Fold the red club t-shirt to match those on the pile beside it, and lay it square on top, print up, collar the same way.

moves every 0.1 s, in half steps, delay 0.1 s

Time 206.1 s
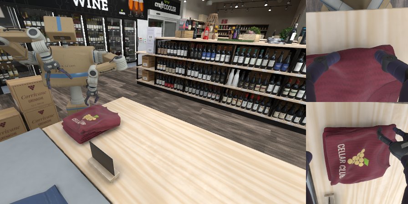C527 R345589483515597518561476576126t500426646i500574647e279518475 L375646520473594521562500578050t500534646i500467646e442561518

L484502527
L484516525
L484524525
L484526523
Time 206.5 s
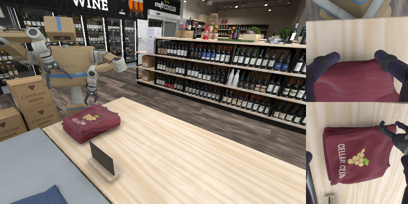C527 R345589483515597518561476576126t500426646i500574647e279518475 L372649525473594521562500578050t500534646i500467646e440564517

L489526517
L495526510
L498526504
L498524502
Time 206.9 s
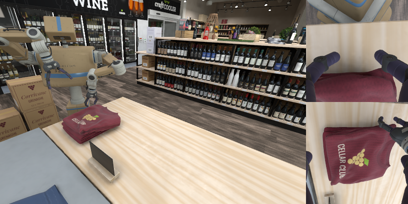C527 R345589483515597518561476576126t500426646i500574647e279518476 L371654527473594522562500578050t500534646i500467646e439568517

L498524502
L498524504
L496524502
L496524502
